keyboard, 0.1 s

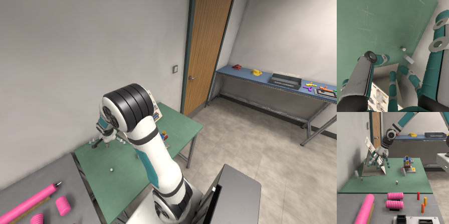R -421 655 505, -34 88 32, -9 -37 93, 36, tips 0 -26 147, 113 -37 129, 15 21 146, -15 21 147, -113 -36 129. Base. Camera 771, 0 63 78, 100 0 0

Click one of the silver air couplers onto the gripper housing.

> a14 f9 w11 i1 j1 x1
